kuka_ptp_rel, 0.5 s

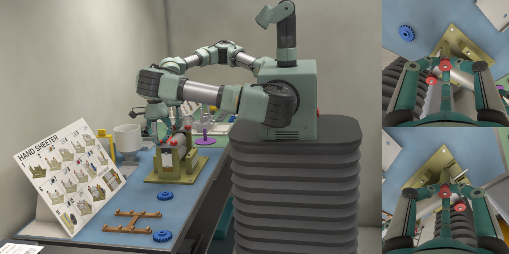R joints 108 45 -109 101 -109 98 3, 503 -256 167, 0 0 -100, -94 -35 0, 22, tips 0 -20 145, 16 9 145, -15 11 146. L joints 103 3 -101 81 -106 99 21, 503 -56 168, 0 0 -100, 91 -41 0, 23, tips 0 19 146, 17 -11 146, -17 -8 145. Torso joints 389. Base. Camera -51 1418 669, 27 -92 -28, -96 -26 -7

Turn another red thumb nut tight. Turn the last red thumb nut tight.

R: PTP_REL {A1 -3.80, A2 0.70, A3 5.96, A4 -0.28, A5 -4.42, A6 5.33, A7 57.68}
R: GRIP(7.3)
L: PTP_REL {A1 1.68, A2 -0.24, A3 -2.41, A4 0.08, A5 3.45, A6 -3.05, A7 -58.92}
L: GRIP(7.7)
L: SET_index({index_x 1.6, index_y 0.1, index_z 1.2})
L: SET_middle({middle_x 1.7, middle_y -1.6, middle_z 0.1})
SET_torso({t1 -1.4})
